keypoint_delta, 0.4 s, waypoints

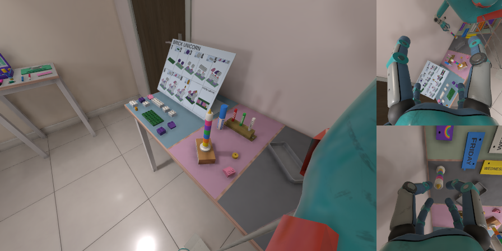R 592 238 294, 7 100 0, -100 7 6, 39, tips 0 -26 123, 26 0 123, 0 26 123, -26 0 123. L -252 -103 128, 92 28 27, 25 12 -96, 126, tips 0 73 123, 73 0 123, 0 -73 123, -73 0 123. Base. Head -42 42. Camera 455, 0 67 74, 100 0 0

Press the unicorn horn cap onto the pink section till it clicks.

R450470498562471491560505490t500500500i500500499m500501500r499500500 L500500500 B500500500
